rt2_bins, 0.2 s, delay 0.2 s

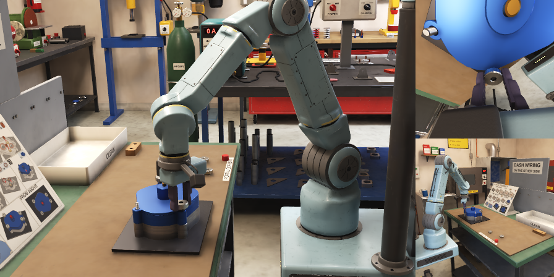R 412 234 103, 2 0 -100, -60 -80 -1, 27. Base. Camera 203 1221 563, 13 -95 -30, -99 -13 -3

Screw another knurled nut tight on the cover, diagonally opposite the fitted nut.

0 129 124 127 127 129 40 254 128 128 128
